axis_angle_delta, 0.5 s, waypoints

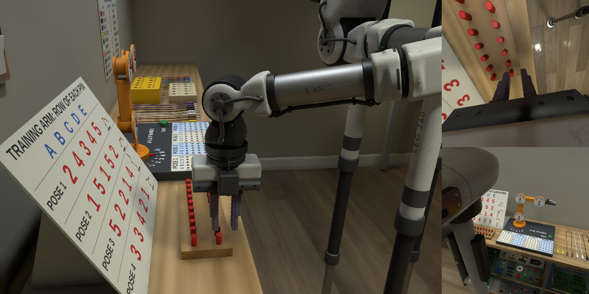R 537 252 59, 0 0 -100, -100 0 0, 23. Camera 610 815 430, -11 -92 -37, -99 11 1

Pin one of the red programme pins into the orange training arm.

position: 1.0 0.3 -1.8; rotation: -0.13 -0.14 -0.98 0.1
